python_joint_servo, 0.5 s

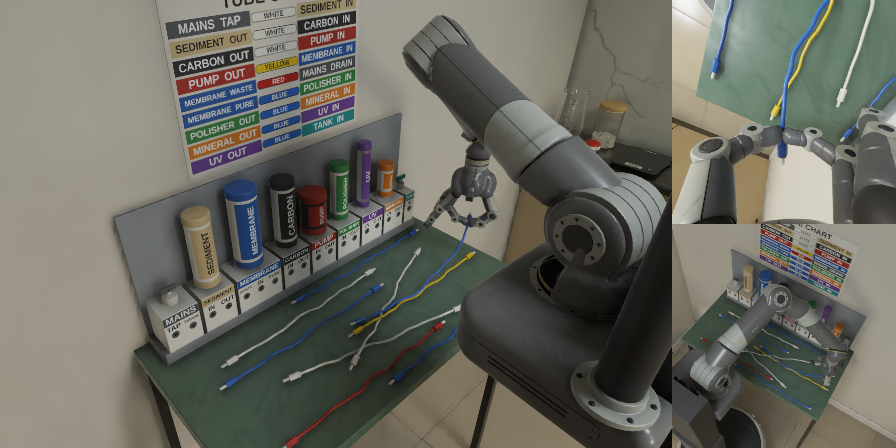R joints 4 64 -48 97 -104 -57 88, 505 -357 984, -1 -1 -100, 88 47 -1, 0, tips 0 -14 159, 30 101 174, 0 8 159, -30 94 176. Torso joints 970. Base. Camera -140 623 1715, 65 -52 -55, -63 -78 0
arm.servo_j([0.063, 1.120, -0.844, 1.689, -1.807, -1.002, 1.529])
arm.gripper.move(0.000)
arm.move_thumb(0.000, -0.014, 0.159)
arm.move_index(0.030, 0.101, 0.174)
arm.move_middle(0.000, 0.008, 0.159)
arm.move_ring(-0.030, 0.094, 0.176)
torso.move(0.970)
base.move(0.000, 0.000, 0.000)

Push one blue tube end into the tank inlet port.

arm.servo_j([0.032, 1.182, -0.834, 1.537, -1.904, -0.954, 1.084])
arm.move_thumb(0.000, 0.003, 0.147)
arm.move_middle(0.000, -0.016, 0.142)
